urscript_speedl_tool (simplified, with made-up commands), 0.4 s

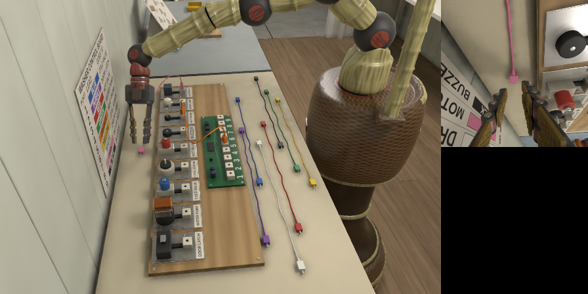R -287 749 1011, -2 82 -57, 100 0 -4, 27. Base. Camera 807, -1 62 79, 100 1 0

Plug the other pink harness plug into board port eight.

speedl(in_tool([0.003, -0.002, 0.005, 0.00, 0.00, 0.00]), a=5)
rq_move(203)
set_base([0.000, 0.000, 0.000])
